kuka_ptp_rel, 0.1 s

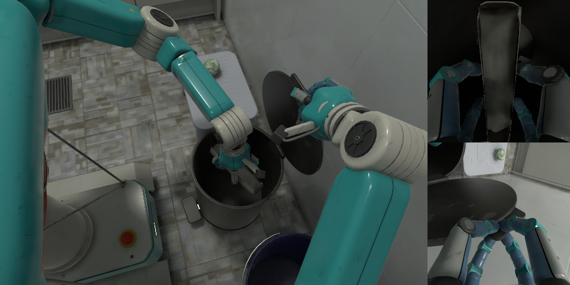R joints 82 28 -30 86 77 -73 6, 613 34 609, 12 76 -64, 60 45 66, 6, tips 0 -9 120, 11 0 121, 0 10 121, -10 0 121. L joints 72 26 -65 87 47 -80 143, 506 48 306, 11 -6 -99, -33 -94 2, 60, tips 0 37 123, 36 0 123, 0 -36 123, -37 0 123. Torso joints 38. Camera 371 -202 1015, 12 43 -90, 97 -26 1

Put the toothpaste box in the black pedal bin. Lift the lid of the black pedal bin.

R: GRIP(0.0)
R: SET_ring({ring_x 1.0, ring_y 0.0, ring_z 0.0})
L: GRIP(64.4)
L: SET_thumb({thumb_x 0.0, thumb_y 1.7, thumb_z 0.0})
L: SET_index({index_x 1.9, index_y 0.0, index_z 0.0})
L: SET_middle({middle_x 0.0, middle_y -1.8, middle_z 0.1})
L: SET_ring({ring_x -1.7, ring_y 0.0, ring_z 0.0})
